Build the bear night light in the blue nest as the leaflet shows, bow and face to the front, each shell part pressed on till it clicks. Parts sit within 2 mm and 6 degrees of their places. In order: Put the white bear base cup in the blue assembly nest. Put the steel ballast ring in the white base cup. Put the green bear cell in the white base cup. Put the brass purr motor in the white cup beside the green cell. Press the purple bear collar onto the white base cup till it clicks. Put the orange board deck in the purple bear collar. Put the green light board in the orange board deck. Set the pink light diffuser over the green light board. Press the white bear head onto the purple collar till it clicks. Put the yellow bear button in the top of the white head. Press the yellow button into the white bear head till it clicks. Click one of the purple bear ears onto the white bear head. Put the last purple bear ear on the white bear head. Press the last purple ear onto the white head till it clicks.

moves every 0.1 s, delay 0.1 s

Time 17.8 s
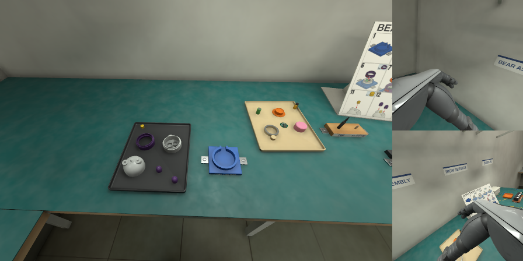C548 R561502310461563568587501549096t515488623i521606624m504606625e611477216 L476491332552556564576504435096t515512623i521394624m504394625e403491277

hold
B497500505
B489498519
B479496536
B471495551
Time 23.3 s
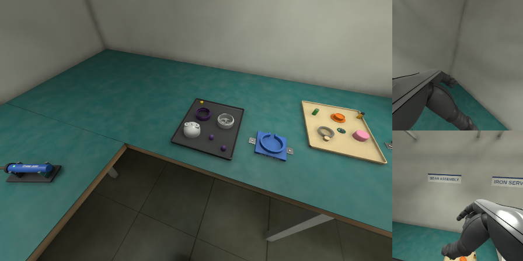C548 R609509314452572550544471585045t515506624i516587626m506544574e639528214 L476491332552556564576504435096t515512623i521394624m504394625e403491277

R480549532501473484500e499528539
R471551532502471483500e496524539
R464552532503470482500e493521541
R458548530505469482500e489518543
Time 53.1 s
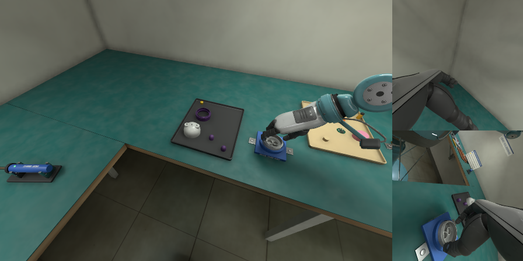C548 R562588323498595530400498500036t515510624i515577625m506544566e630541256 L476492332552556564576504435096t515512623i521394624m504394625e403491277

Rt500503500m500500506
hold
hold
Rm500500501
Rm500500501
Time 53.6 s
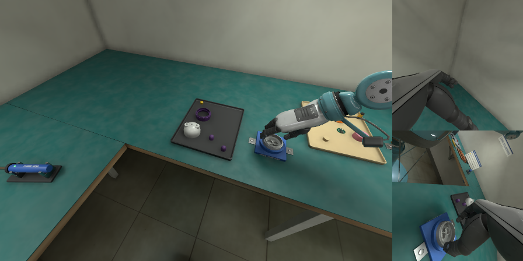C548 R562587323498595530400498500036t515512624i515581625m506544574e630541256 L476492332552556564576504435096t515512623i521394624m504394625e403491277

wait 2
R504494503t500506500i500494500
R510489506501500500500t500511500i500489500
R520491513502501500500t500512500i500488500e501494499
R530496520503501500500t500511500i500490500
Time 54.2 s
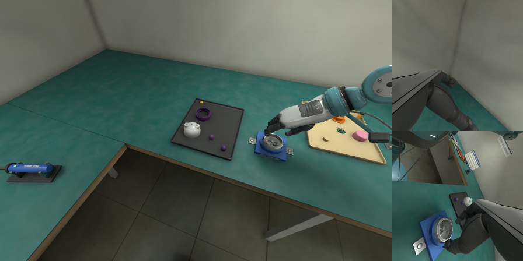C548 R565584325498595531400498500026t515518624i515574625m506544574e630540256 L476492332552556564576504435096t515512623i521394624m504394625e403491277

R538499526504501500500t500503499i500496499
R542499528505501500500t502514496i502485496m500500498
R544498529506502500500t500501500i500498500m499500500
R544499529506502500500t500505499i500495499m500500499
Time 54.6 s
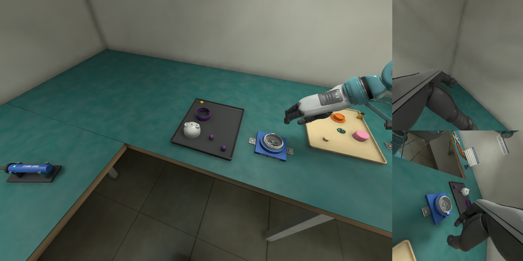C548 R581583336498593536400498502008t516530623i516562623m506544573e631540255 L476491332552556564576504435096t515512623i521394624m504394625e403491277

R544499530505502499500t501515496i502486496m500500498
R544499530505502499500t500498501i500502501m500500501e491500516
R543498530505502500500t501508498i501493498m500500499e488499518
R542499528505502499500t499489503i498512503m500500502e486498522
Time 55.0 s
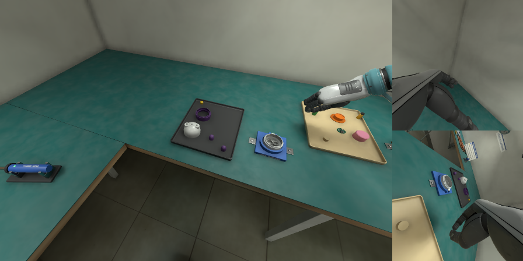C548 R600582349499590543400497504000t516536622i517557623m506543573e628541260 L476491332552556564576504435096t515512623i521394624m504394625e403491277

R535503523505501499500
R526508518504501499500
R516513511i499504501
R507515505
